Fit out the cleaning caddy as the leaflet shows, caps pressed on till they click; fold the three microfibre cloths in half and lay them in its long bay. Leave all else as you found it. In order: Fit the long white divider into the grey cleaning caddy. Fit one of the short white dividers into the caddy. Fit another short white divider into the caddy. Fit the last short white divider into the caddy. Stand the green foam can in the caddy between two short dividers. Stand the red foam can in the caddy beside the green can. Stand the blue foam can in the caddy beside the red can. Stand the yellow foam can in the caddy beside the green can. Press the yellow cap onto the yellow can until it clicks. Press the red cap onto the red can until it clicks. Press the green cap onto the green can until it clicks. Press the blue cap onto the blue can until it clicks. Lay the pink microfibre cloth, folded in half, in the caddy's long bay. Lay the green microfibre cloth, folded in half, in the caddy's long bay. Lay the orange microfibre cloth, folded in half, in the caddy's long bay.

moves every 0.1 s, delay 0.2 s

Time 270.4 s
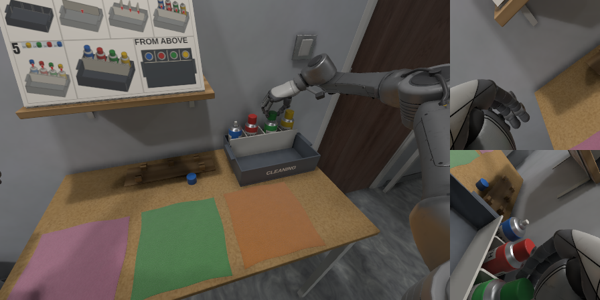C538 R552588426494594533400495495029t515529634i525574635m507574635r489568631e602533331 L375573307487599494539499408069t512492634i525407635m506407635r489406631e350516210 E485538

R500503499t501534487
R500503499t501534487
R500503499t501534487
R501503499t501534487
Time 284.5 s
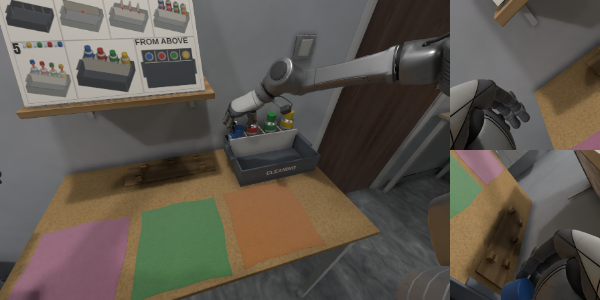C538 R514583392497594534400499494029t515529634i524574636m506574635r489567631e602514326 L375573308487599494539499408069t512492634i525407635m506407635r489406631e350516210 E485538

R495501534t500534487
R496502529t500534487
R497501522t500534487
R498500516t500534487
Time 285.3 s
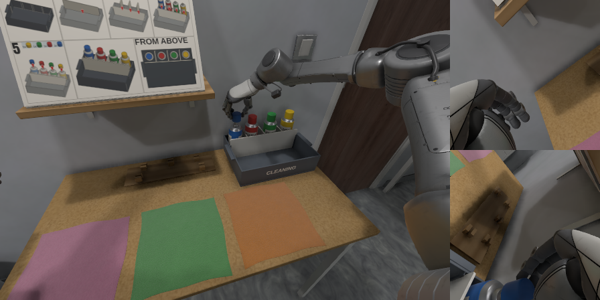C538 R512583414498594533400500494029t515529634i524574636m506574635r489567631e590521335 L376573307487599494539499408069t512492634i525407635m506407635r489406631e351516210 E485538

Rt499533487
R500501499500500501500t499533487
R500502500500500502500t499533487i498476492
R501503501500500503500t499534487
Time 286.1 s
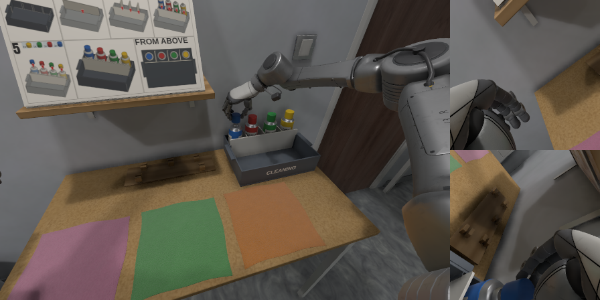C538 R512586415495594533400496495029t515529634i525574636m506573635r489567631e591524335 L376573307487599494539499408069t512492634i525407635m506407635r489406631e350516210 E485538

R500503499t499534487
R501503499t498534487
R501503499t498533487
R501503499t498533487
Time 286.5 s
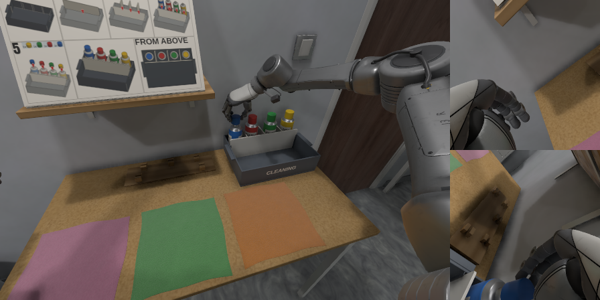C538 R512587415495594533400496494029t515529634i526574636m507573635r489567631e591525336 L376573307487599494539499408069t512492634i525407635m506407635r489406631e350516210 E485538

R501503499t498533487
R501503499t498534487
R500502499t498534487
R500503499t498534487
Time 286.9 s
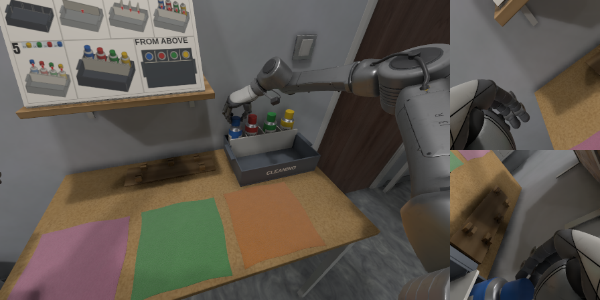C538 R512589415495594533400496495029t515529634i526573636m507573635r489567631e591526336 L376573307487599494539499408069t512492634i525407635m506407635r489406631e350516210 E485538

R501503499t498533487
R501502499t498533487
R501503499t498533487
R501505499t498533487
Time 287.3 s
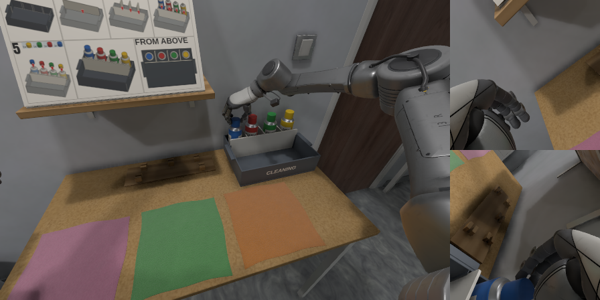C538 R512590415495594533400496495029t515529633i526573636m507573635r489567631e591527336 L376573307487599494539499408069t512492634i525407635m506407635r489406631e350516210 E485538

R501506500t498533487
R501507500t498534487m500488495
R501508500t498534487
R501509500t498534487
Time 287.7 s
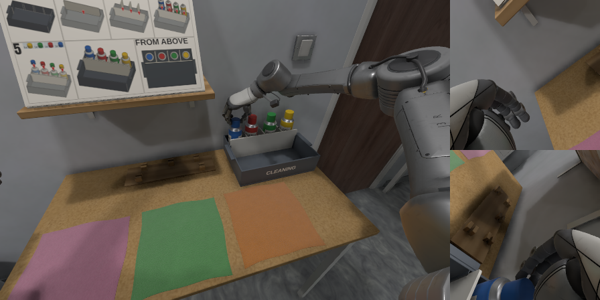C538 R512591415494594533400496495028t515528633i526573636m507573635r489567631e591527337 L375573308487599494539499408069t512492634i525407635m506407635r489406631e350516210 E485538

R501510500t498534487
Rt498534487
R501510501499500500500t504535486m499489496
Rt504536486
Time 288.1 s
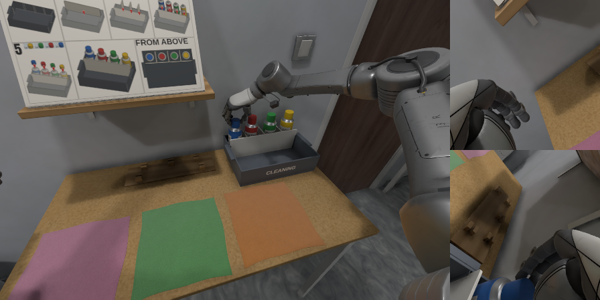C538 R512591415494594533400496495028t515528633i526573635m507573635r489567631e591528337 L375573308487599494539499408069t512492634i525407635m506407635r489406631e350516211 E485538

Rt504535486
Rt504535486
Rt504535486
R502508500t504535487
R502506500t504535487
R501503500t504535487
R501501500t504535486
R501499500t504535486
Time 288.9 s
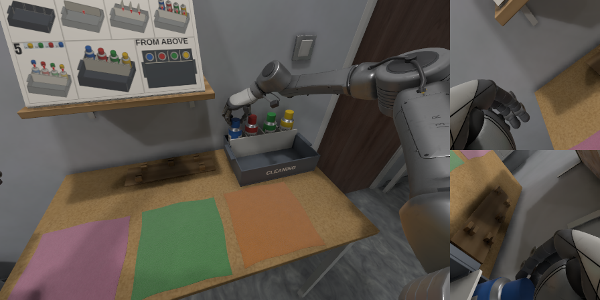C538 R512591415494594533400496495028t515528633i525573635m506573635r489567631e591528337 L375573308487599494539499408069t512492634i525407635m506407635r489406631e350516211 E485538

R501497499t504535486
R501496499t504535486
Rt504535487
R501496498t504535487
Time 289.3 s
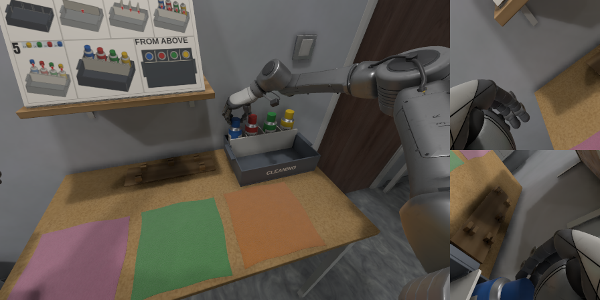C538 R512590415495594532400496495028t515528633i526573636m506573635r489567631e591527336 L376573307487599494539499408069t512492634i525407635m506407635r489406631e350516210 E485538

Rt504535486
Rt504535486
Rt504535486
Rt504535486
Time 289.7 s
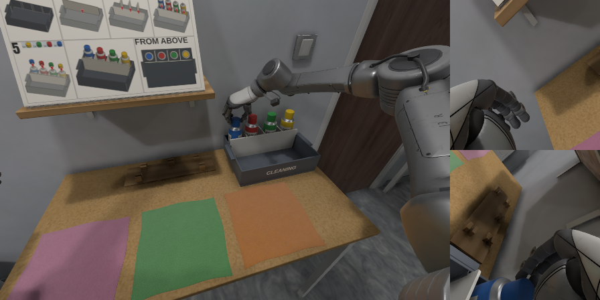C538 R512590415494594532400496495028t515528633i526573636m506573635r489567631e591527336 L376573307487599494539499408069t512492634i525407635m506407635r489406631e350516209 E485538

R500499499t504535486
R501500499t504535487
R501501499t504535487
R501502499t504535486
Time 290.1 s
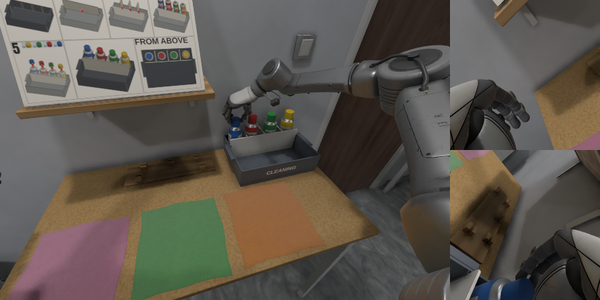C538 R512590415494594532400496495028t515528633i526573636m506573635r489567631e591527336 L376573307487599494539499408069t512492634i525407635m506407635r489406631e350516209 E485538

Rt504535486
Rt504535486
Rt504535487
Rt504535487
Rt504535487
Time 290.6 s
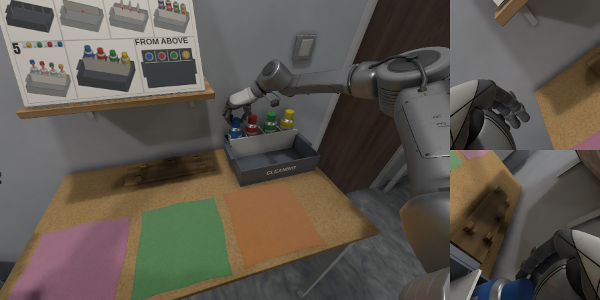C538 R512590415494594533400496495029t515528633i525573636m506573635r489567631e591527336 L376573307487599494539499408069t512492634i525407635m506407635r489406631e350516210 E485538

Rt502519495i498488497m500494498
Rt500500499i500499500m500499500
Rt500499500i500501500m500501500r500501500
hold
Ri500501500m500501500r500502500
Rt500500499i500501500m500501500r500502500
Rt499496500i500505500m500505500r500506500
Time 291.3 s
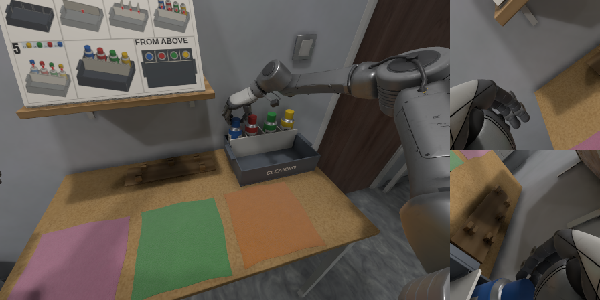C538 R512591415494594533400496495033t515526634i525575636m506575635r488568631e591527336 L376573307487599494539499408069t512492634i525407635m506407635r489406631e351516210 E485538

Rt499492500i500509500m500510500r500512500
Ri499507500m500510500r500512500
Ri499503500m500505500r500509500
Rt500499501m500499500
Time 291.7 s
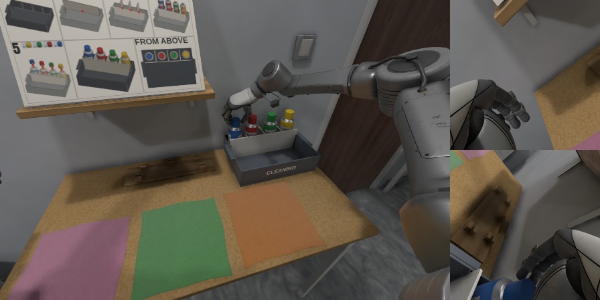C538 R512591415494594533400496495045t514521633i525582636m506582635r488577631e591527336 L376573307487599494539499408069t512492634i525407635m506407635r489406631e350516210 E485538

hold
hold
hold
R501495498 L502502501
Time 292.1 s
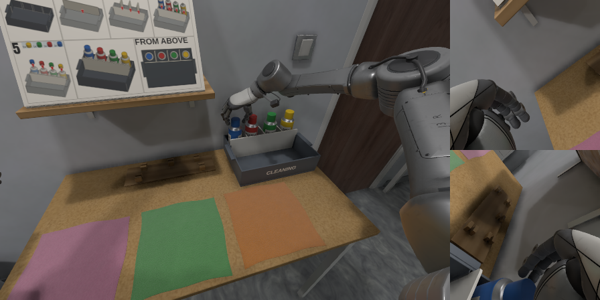C538 R512591415494594533400496495048t513518634i525583636m506583635r488583631e591527336 L376573307487599494539499408069t512492634i525407635m506407635r489406631e350516210 E485538

R501489498r500501500 L504505503500501499500t500499500i500501500m500501500r500501500
R501483498 L505508505501501499500t500497500i500503500
R501479497 L506511506501501499500t500492500i500506501m500502500r500503500
R503481490500501501500 L508513507501501498500t500498500i500502500m500502500r500502500
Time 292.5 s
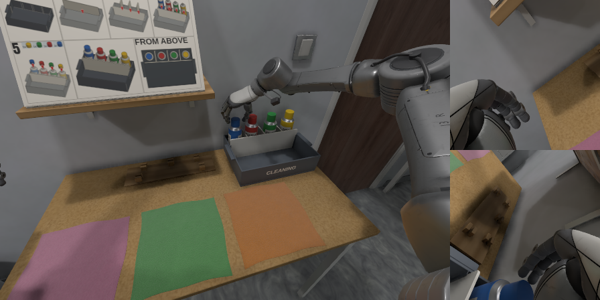C538 R512587415494594533400496495048t513518634i525583636m506583635r488584631e591525335 L377575309488599494538499408067t512491634i525408635m506407635r489407631e350516211 E485538

R504486483t500501500r500499500 L509514509501502498500t500495500i500504500m500503500r500503500
R506492477499502501500 L509514509501502498500t500501500i501500500m500501500r500501500
R507496473i500499500 L509515509502501498500t500498500i500501500r500503500
R508499471499502501500t500501500m500499500r500499500 L509515509502501498500t500493500i500504500m500502500
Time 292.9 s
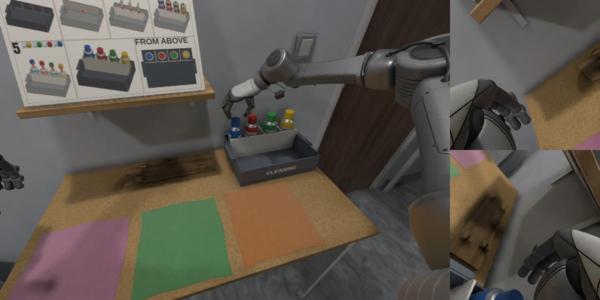C538 R514581408494594532400495497048t513519634i525583636m506583635r488583631e597520331 L380582313491599495536499407059t513486634i525412635m506410635r489410631e350517217 E485538

R508501471498503502500e517491486 L508515509501502498500t500498500i500502500m500503500r500503500
R507506472497503502500 L508515509501502498500t500498500i500502500m500502500
R506511473497503501500 L508515509501502498500t500494499i500504500m500504500r500503500
R506514474498504501500 L509515509501502498500t500500499i500501500m500503500
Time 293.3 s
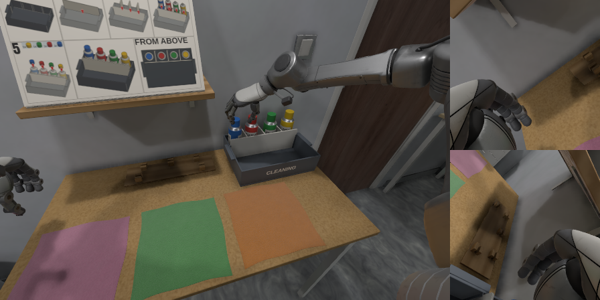C538 R517583395493595530400493502046t513520634i525582636m506582635r488583631e605516325 L384589318495600497534499406053t513483634i525415635m506412635r489413631e349517223 E485538

R506515475498504501500 L509514509502501498500t500498500i500502500m500501500r500503500
R506515475497504501500 L509515509502501498500t500502500m500503500
R506514475497504502500 L508515509501502498500i500501500m500502500
R505512478498503502500 L507513508501502498500t500499500i500501500m500501500r500502500
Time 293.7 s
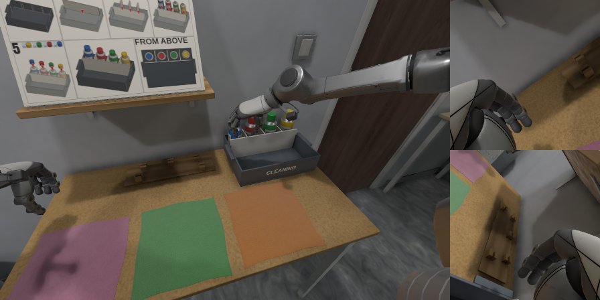C538 R519589385494596528401491508046t513520634i525582636m506582635r488583631e610515320 L388596322497600499532500405049t513481634i525417635m506414635r489416631e349519230 E485538

R505510482498502501500 L506510507t500494500i500504500m500501500
R503507486498502500500 L505508505501500499500t500500501i500501500e501500511
R502505489499502500500 L503505503501501499500t500496500i500503500m500503500
R501502494 L502502501t500502500i500499500m500502500
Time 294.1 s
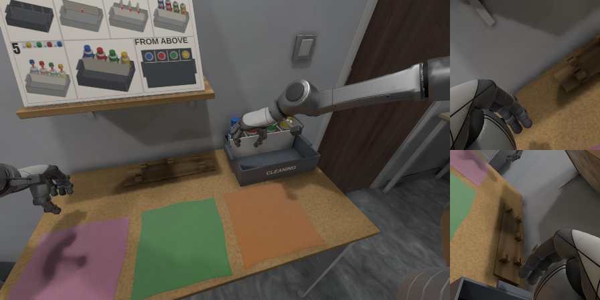C538 R520594377493596526401490512046t513520634i525582636m506582635r488583631e614515317 L390601326500600500530500405044t514478634i525420635m506417635r489417631e349520235 E485538

R501500497 Li500499500
hold
hold
hold
hold
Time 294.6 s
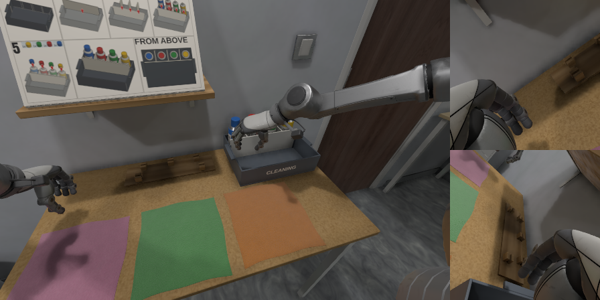C538 R521594376493596526401490513046t513520634i525582636m506582635r488583631e614515316 L391601326500600500529500404045t514480634i525419635m506418635r489417631e349520235 E485538

hold
R499500499
hold
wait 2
B497503500
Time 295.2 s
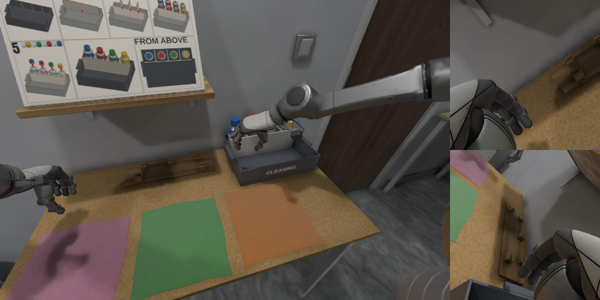C538 R520594376494596526401490513046t513520634i525582636m506582635r488583631e614515317 L391601326500600500529500404045t514480634i525419635m506418635r489417631e349520235 E485538

B490510500
B480520500
R498496495 B471530500
B464537500
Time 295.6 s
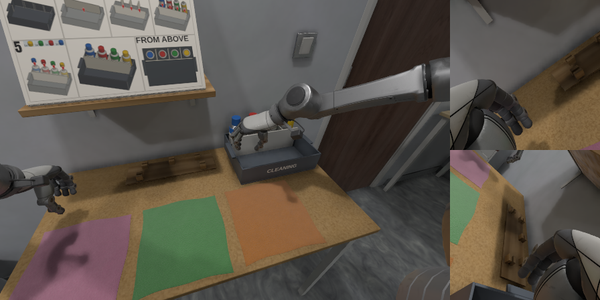C538 R520595375493597525401490513046t513520634i525582636m506582635r488583631e613515315 L390601325500600500529500404045t514480634i525419635m506418635r489417631e348520233 E485538

B460541500
B460541500
B463538500
B469532501
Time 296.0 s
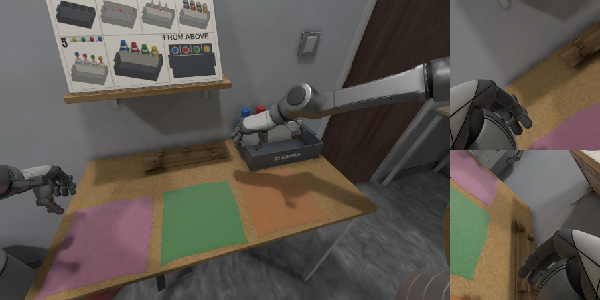C538 R521594376494596526401490513046t513520634i525582636m506582635r488583631e615515317 L391601326500600500529500404045t514480634i525419635m506418635r489417631e350520236 E485538

B477523501
B487513500
hold
hold
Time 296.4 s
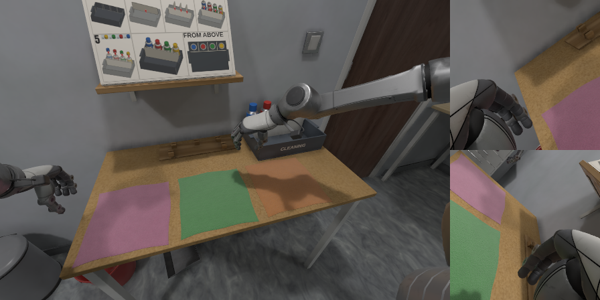C538 R521594377494596526401490513046t513520634i525582636m506582635r488583631e615515318 L391602327500600500529500404045t514480634i525419635m506418635r489417631e350520237 E485538

hold
hold
hold
R498498498 L500499498
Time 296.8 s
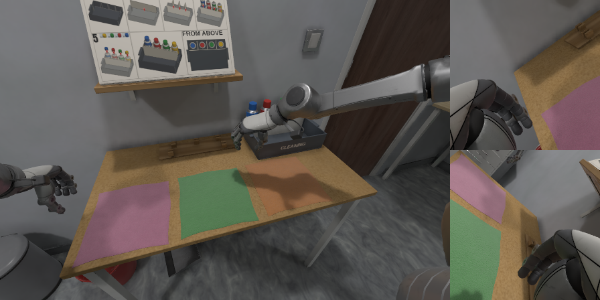C538 R520595376493596526401490513046t513520634i525582636m506582635r488583631e614515316 L391601326500600500529500404045t514480634i525419635m506418635r489417631e349520235 E485538

R492498501500501502500
R480494503501502506500
R466489503501504510500
R452484503501505513500
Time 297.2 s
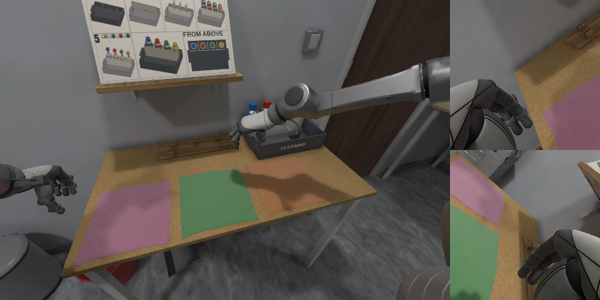C538 R514593377488596526402484515046t513520634i525582636m506582635r488583631e612516318 L391601326500600500529500404045t514480634i525419635m506418635r489417631e349520235 E485538

R442481504500508516500
R435480503499511518500
R432481502498513520500e466513526
R433484500496516520500e464521527
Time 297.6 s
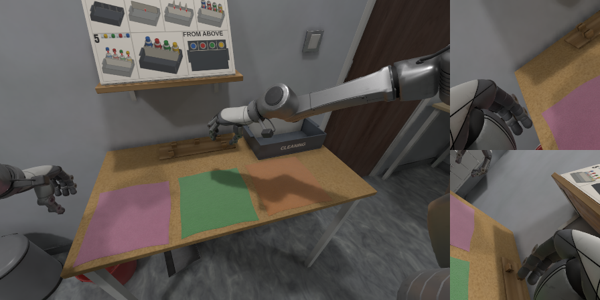C538 R487584379470591528412462528046t513520634i525582636m506582635r488583631e602517327 L391601326500600500529500404045t514480634i525419635m506418635r489417631e349520235 E485538

R438490498493519518500e461525527
R443497494490522515500e457528526
R450508489487524511500e454532524
R459518483486524507500e452533520
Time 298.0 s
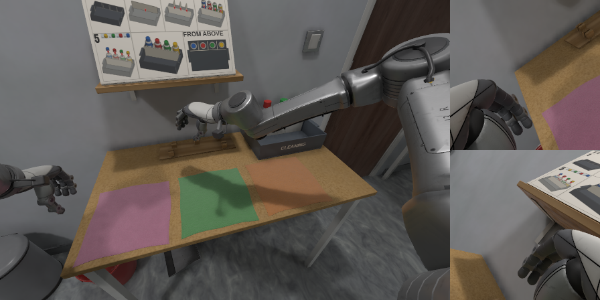C538 R463581379457586527432450553046t513520634i525582636m506582635r488583631e585525338 L391602326500600500529500404045t514480634i525419635m506418635r489417631e350520235 E485538

R468526477485523502500e451533516
R477532470485522496500e453534513
R486535463485519492500e456534509
R493535458486516489500e459531505
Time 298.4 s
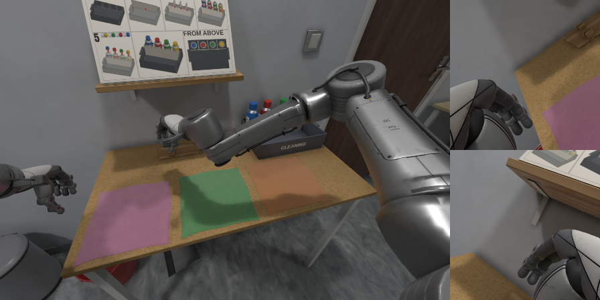C538 R448592370463591520458464583046t513520634i525582636m506582635r488583631e565538345 L391601326500600500529500404045t514480634i525419635m506418635r489417631e350520235 E485538

R498531458488513487500e461525502
R502526459489510486500e465523500
R505520463491507487500e470519499
R506515469494505489500e478515498
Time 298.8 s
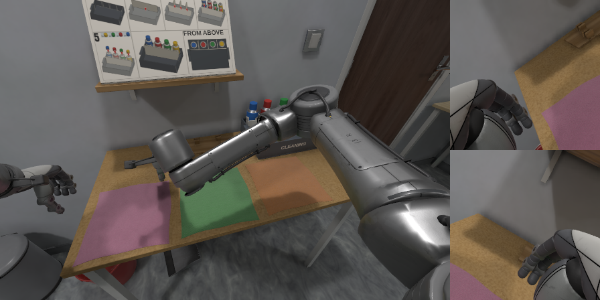C538 R447608350484599506472490596046t513520634i525582636m506582635r488583631e550550347 L391602326500600500529500404045t514480634i525419635m506418635r489417631e350520235 E485538

R505509478496503492500e484511498
R504504486497501495500e489506498
hold
R501499498500500499500
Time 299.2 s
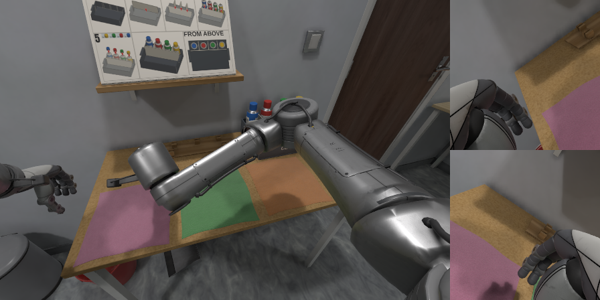C538 R449612342494600501476498597046t513520634i525582636m506582635r488583631e543555346 L391602326500600500529500404045t514480634i525419635m506418635r489417631e350520236 E485538

hold
R501499500
hold
hold
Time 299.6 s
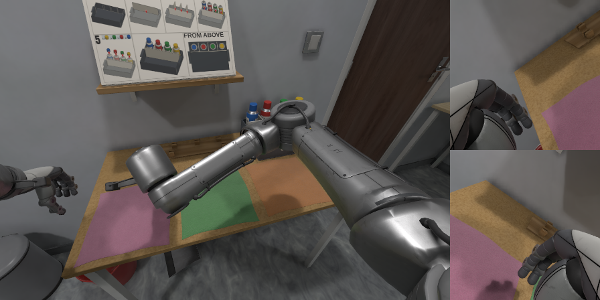C538 R449612341495600500476498597046t513520634i525582636m506582635r488583631e543556346 L391602326500600500529500404045t514480634i525419635m506418635r489417631e350520236 E485538

hold
R502499500
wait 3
R501501498 L503502500
R500504498 L504507501501501500500
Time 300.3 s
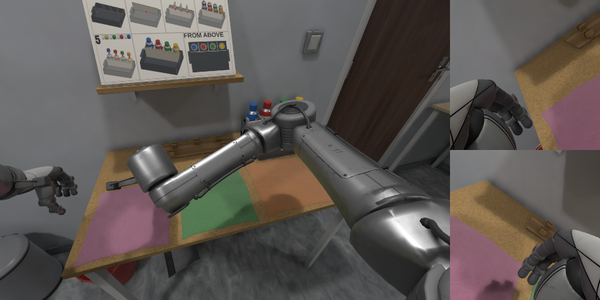C538 R450612342495600500476498597046t513520634i525582636m506582635r488583631e543556346 L391602326500600500529500404045t514480634i525419635m506418635r489417631e350520236 E485538

R499507498500501500500 L506512501501502499500
R499509498 L508515501
R499511498 L509517502501502499500
R499512498501501501500 L510520502502502498500
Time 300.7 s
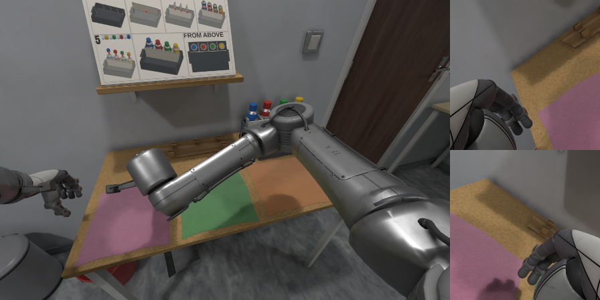C538 R449615341495600500476498597046t513520634i525582636m506582635r488583631e542558346 L393608327501600501527501404045t514480634i525419635m506418635r489417631e350522239 E485538

R498512498 L509520502502502498500
R499513498 L509520502502502499500
R500513499 L508520501501502499500
R501513499 L508520501501502499500
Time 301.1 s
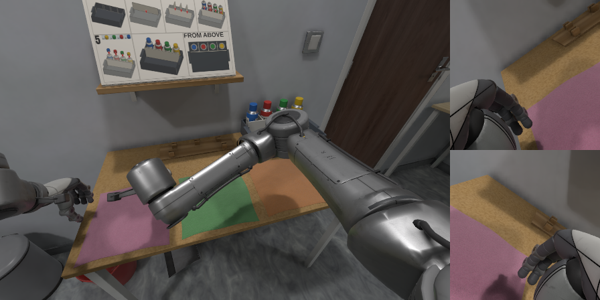C538 R448622340494600501477497597046t513520634i525582636m506582635r488583631e541562345 L397618328504600503524502403045t514480634i525419635m506418635r489417631e350527243 E485538

R501511499e497506499 L505518501
R500510499e498502500 L502516500
R500507499500500500500e497504499 L501512499
R501503499 L501507499
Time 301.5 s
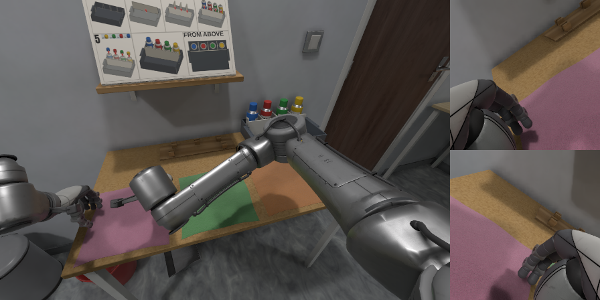C538 R447626340494600501477497597046t513520634i525582636m506582635r488583631e540564345 L399625329505600504523503403045t514480634i525419635m506418635r489417631e350531247 E485538

R502501499 L501503499
hold
hold
hold
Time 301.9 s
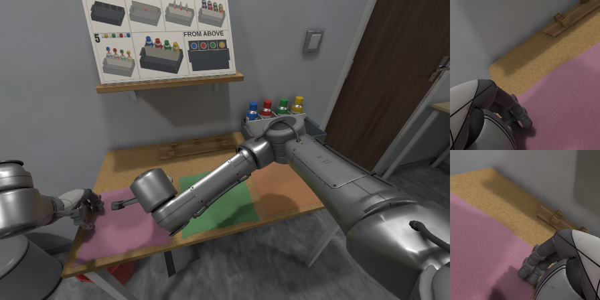C538 R448627340494600501477497597046t513520634i525582636m506582635r488583631e540565345 L399627329505600504523503403045t514480634i525419635m506418635r489417631e349532248 E485538

R501501499 L502501499
R501503499 L502504499
R501505499 L501506500
R501504499 L501506500
R501502499 L501505499
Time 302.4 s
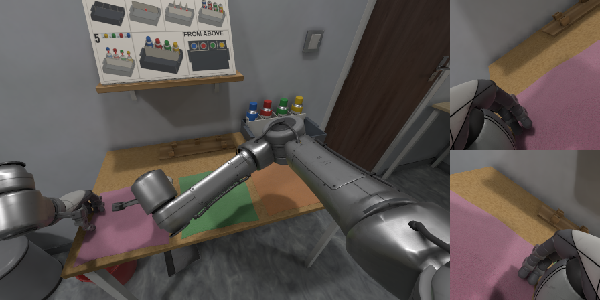C538 R448629340494600501477497597046t513520634i525582636m506582635r488583631e540566344 L399629329505600504523503403045t514480634i525419635m506418635r489417631e350533249 E485538

R501501499 L501503499
R501502499 L501502499
R501502500 L501502499
R501502500
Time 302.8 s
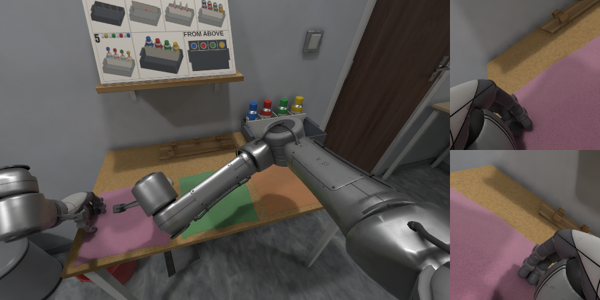C538 R447630340494600501477497597046t513520634i525582636m506582635r488583631e540567344 L399631329505600504523503403045t514480634i525419635m506418635r489417631e349535249 E485538

R501502500 L501502500t500501500
R501503500
hold
R501502500t500501500i500498500r500497500 Lr500503500
Rt501508499i500495499m500498500r500493500 Lt500493499i500504499m500502499r500507500
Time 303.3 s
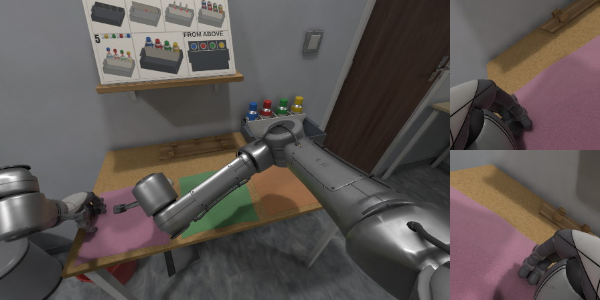C538 R447630341494600501477498597047t513519634i525582636m506582635r488583631e540568344 L399631329505600504523502403045t514480634i525419635m506418635r489417631e349535250 E485538

Rt501515497i500491498m500496499 Lt501485498i499509499m500504499
Rt502519496i500490498m500495499 Lt502479496i499511498m500506499
Rt502524494i499489497m500493498r500498500 Lt503470492i499514497m500508498
Rt500514497i499492499m500493499r500497500 Lt502478493i499511497m500509498r500503500
